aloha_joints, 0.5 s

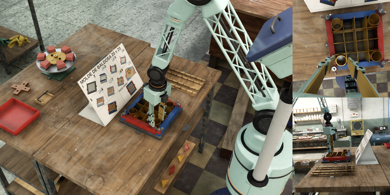R joints -9 31 134 -1 14 24, 563 82 84, 1 0 -100, -24 -97 0, 56. Torso joints 165. Base. Camera -54 1171 1403, 39 -62 -68, -85 -53 0
[-0.157, 0.543, 2.343, -0.024, 0.248, 0.426, 0.32, 0.165, 0.000, 0.000, 0.000]

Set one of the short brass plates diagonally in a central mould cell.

[-0.060, 0.509, 2.298, 0.003, 0.330, 0.442, 0.11, 0.166, 0.000, 0.000, 0.000]
